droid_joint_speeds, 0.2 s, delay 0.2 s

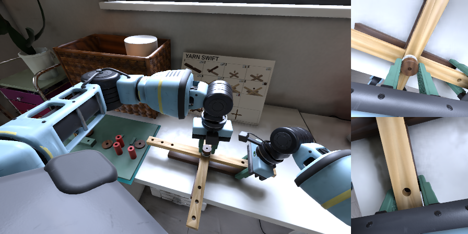R joints 102 7 -79 66 86 -78 -57, 555 49 18, -13 33 -93, 93 37 0, 35. L joints 113 38 -85 104 84 -91 97, 507 165 93, -1 -1 -100, 53 -85 0, 31. Torso joints 337. Base. Head 39 41. Camera 201 53 510, 58 48 -66, 64 -77 0

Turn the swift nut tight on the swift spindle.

[0.00, 0.00, 0.00, 0.00, 0.00, 0.00, 0.00, 0.77, -0.02, 0.02, 0.03, 0.00, 0.01, 0.01, -1.99, 1.00, 0.001, 0.000, 0.000, 0.00, 0.00, 0.00]
